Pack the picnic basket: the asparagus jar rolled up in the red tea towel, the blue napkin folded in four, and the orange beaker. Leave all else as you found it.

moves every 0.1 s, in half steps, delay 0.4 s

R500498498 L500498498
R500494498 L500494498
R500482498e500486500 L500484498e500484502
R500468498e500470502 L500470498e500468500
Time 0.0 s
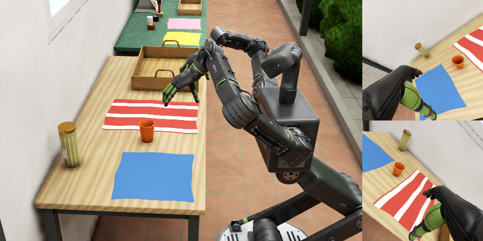C530 R518710707501600501400501492096t515488623i521606624m504606625r487607622l472604602e595692754 L502690614500600500600500508096t515512623i521394624m504394625r487393622l472396602e548662545

R500456498e500458500 L500456498e500458500
R499446496e500450498 L501448496e501454502
R499448496e500452498 L500448498e501456504
R500454498e500458500 L500454498e500458502
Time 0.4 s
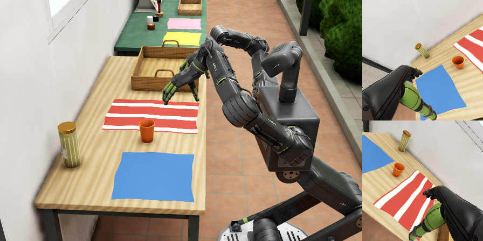C530 R518707707501600500400501492096t515488623i521606624m504606625r487607622l472604602e595690754 L502688614500600499600500508096t515512623i521394624m504394625r487393622l472396602e548661545

R500458500e500462500 L500458498e500458502
R500458498e500462502 L500460498e500458500
R501456496e500460500 L500456498e500458500
R500456498e500460500 L501456496e500458500
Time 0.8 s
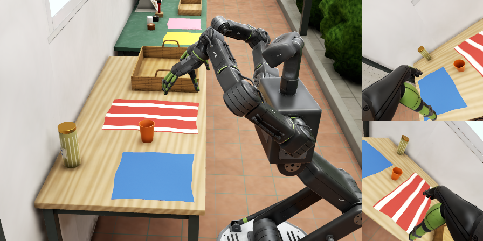C530 R518697706501600500400501492096t515488623i521606624m504606625r487607622l472604602e596680753 L502677614500600500600500508096t515512623i521394624m504394625r487393622l472396602e548651545

R500458498e500462500 L503458497e500460500
R502460499e500466502 L502462499e498462500
R502470499e495476505 L500470498e497462497
R500484498e495490505 L500486498
